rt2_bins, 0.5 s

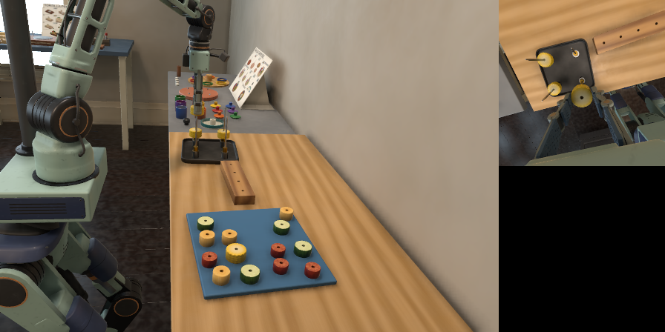R 366 344 193, 0 0 -100, -1 -100 0, 44. Base. Camera 278 -940 578, 20 89 -42, 98 -17 9

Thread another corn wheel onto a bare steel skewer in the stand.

0 128 128 74 128 128 128 192 128 128 128
